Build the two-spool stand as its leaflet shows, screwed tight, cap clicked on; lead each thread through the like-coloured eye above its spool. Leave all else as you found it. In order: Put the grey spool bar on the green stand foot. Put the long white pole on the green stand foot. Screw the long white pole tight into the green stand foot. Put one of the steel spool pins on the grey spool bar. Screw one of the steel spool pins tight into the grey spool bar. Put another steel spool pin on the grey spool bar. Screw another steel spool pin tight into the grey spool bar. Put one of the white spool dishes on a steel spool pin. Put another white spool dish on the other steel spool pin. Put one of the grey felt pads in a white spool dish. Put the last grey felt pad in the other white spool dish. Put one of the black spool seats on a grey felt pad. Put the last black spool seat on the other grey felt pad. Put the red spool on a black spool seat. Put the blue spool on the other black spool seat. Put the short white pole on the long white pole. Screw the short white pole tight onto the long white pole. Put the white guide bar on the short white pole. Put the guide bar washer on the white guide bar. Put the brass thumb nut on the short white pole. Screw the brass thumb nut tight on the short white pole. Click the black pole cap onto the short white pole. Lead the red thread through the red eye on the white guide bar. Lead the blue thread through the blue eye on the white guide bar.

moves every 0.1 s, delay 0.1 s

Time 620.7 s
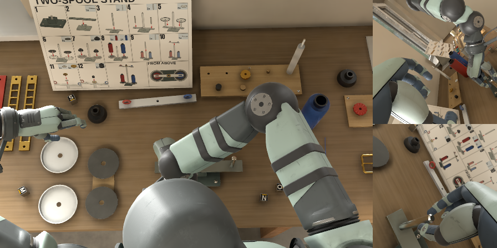C570 R483767322501600500463501593008t513525604i513554606m506538560r491533555e535672319 L434715325541591511412542479049t514499599i513418596m504457580r491466567e399630278

Li503486494m501459499r500436502
Rm500499501 Li502494497m502481495
Lt499503496m502490495
R501499499 L501500499t499500500i500499500m501497500r500500501
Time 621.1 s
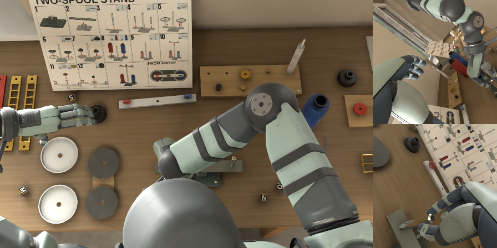C570 R483767322501600500463501593008t513525604i513554606m506537562r491533555e535672319 L434715325541591511412542479081t513530590i517391590m502396594r489394591e399630278

R501491499 L498507500499498501500t500496504i500505504m500501502
R501480499 L493516501499496503500t500498501i500502501m500500501
R504468506501497501500 L487528503498493505500t500500499i500501501m500500501
R508459514502493502500 L483539505497491507500t500498502i500502502m500501501
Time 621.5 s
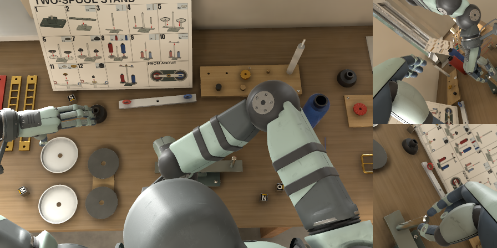C570 R483762323501600500463500593007t513525604i513553606m506536562r491533555e537666320 L432720326538592511412539475081t513529591i518393592m503393594r489393592e398633280

R513454522503490504500 L480546507496489508500t500498502i500503502m500502501
R516454527503488505500e555466504 L479548507496489509500t500501500i500501501
R521455527503487505500e565473500 L479548507496489509500t500499501i500501501
R527456525504486505500e569479494 L479548506496488509500t500497502i500503502m500502501
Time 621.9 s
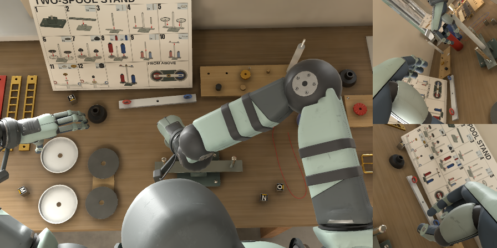C570 R487745331496600503452495587007t513525604i513553606m506536562r491533555e552654321 L423737329527596511413529461081t513528593i518395593m503394595r489394592e396641285

R534460521504486505500 L478548506496488509500t500500499i500501500m500500501
R541465516504486505500 L478548506496489509500t500499500
R548471510504487505500 L479547507496489509500i500499499m500499500
R553477505504488505500 L481544506496489508500t500500501
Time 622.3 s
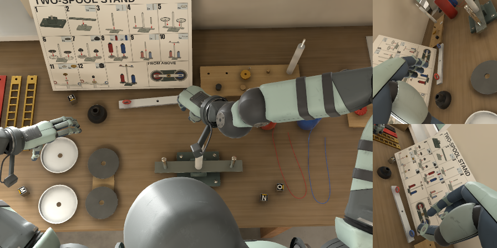C570 R500729341488599507436487576007t513525604i513553606m506536562r491533555e582647316 L413759332514599507418515445081t513527592i518396594m503395596r489394592e394655289

R556482500503487504500e569513458 L485535505498491506500
R557485497503487504500 L489524503499494505500
R557488493504487505500 L494512501499497503500
R557491489504486505500
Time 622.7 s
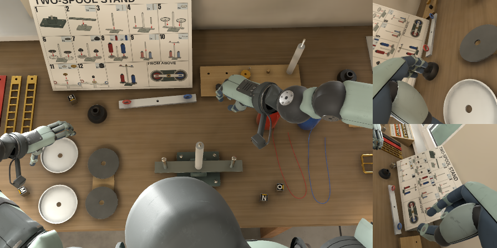C570 R525720342478597509423477560007t513525604i513553606m506536562r491533555e617652292 L405775334503600504425505434081t513527594i518395594m503394595r489394592e395668292

R557495486504486505500
R557497483504486504500
R556499482504486504500
R555499482503486504500
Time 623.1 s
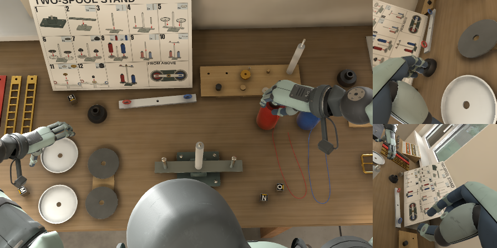C570 R548717336469594510415468541007t513525604i513553606m506536562r491533555e631663269 L405775334503600504425505434081t513527594i518395594m503394595r489394592e395668293

R554500482503486504500
R551500482503486504500
R541500486502489503500
R529499490501493502500
